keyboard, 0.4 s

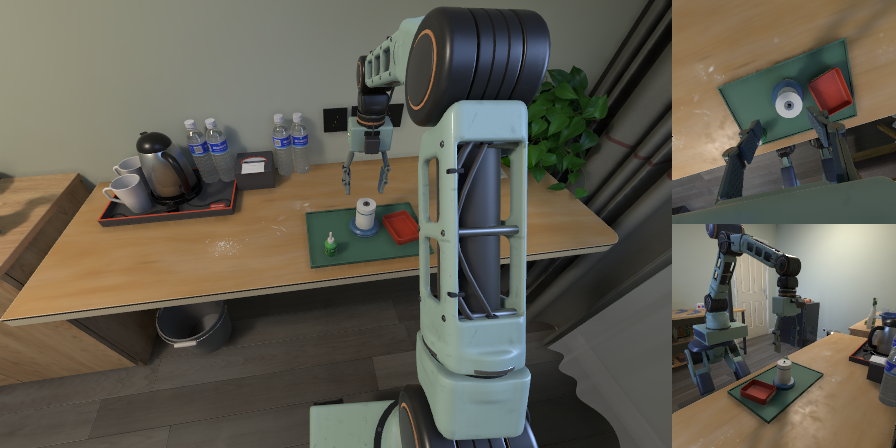R 77 473 598, -1 100 -1, 100 1 6, 78. Camera 649, 0 72 69, 100 0 0

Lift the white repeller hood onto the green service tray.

> d8 f15 w8
